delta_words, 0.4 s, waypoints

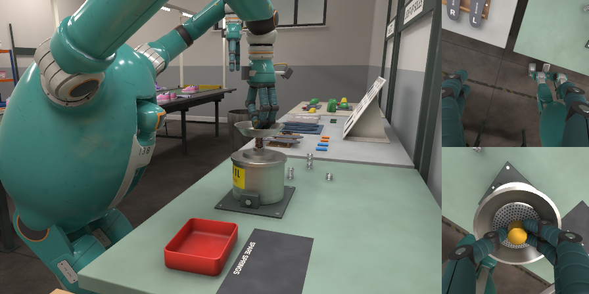R 91 138 802, -1 100 0, 38 0 -93, 20, tips 0 -18 145, 12 19 146, -12 19 146. L 45 11 1243, 0 100 0, -11 0 -99, 126, tips 0 75 145, 12 -74 147, -12 -74 147. Base. Camera 333, 0 24 97, 100 1 0

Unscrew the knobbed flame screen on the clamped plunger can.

R right 1 up 2 ccw 3 close 18t500528485i500476490m500476490 L right 0
